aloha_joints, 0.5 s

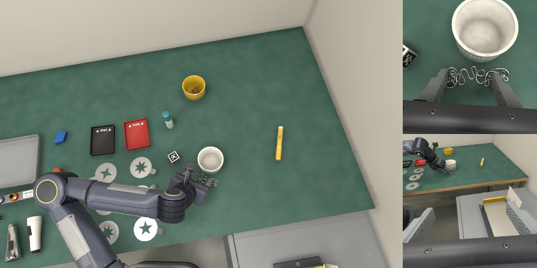R joints -15 19 -13 95 55 77 69, 443 -31 245, -4 93 -36, 100 6 4, 110. L joints -52 -63 -66 130 74 -83 75, 233 547 16, 23 50 -84, 91 -42 0, 66. Torso joints 459. Camera 294 357 880, -6 37 -93, 100 2 -5
[-0.903, -1.107, -1.145, 2.277, 1.285, -1.442, 1.301, 0.60, -0.255, 0.328, -0.224, 1.659, 0.967, 1.338, 1.211, 1.00, 0.459]

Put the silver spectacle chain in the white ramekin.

[-0.904, -1.108, -1.150, 2.272, 1.288, -1.440, 1.296, 0.18, -0.256, 0.328, -0.224, 1.658, 0.967, 1.338, 1.213, 1.00, 0.459]
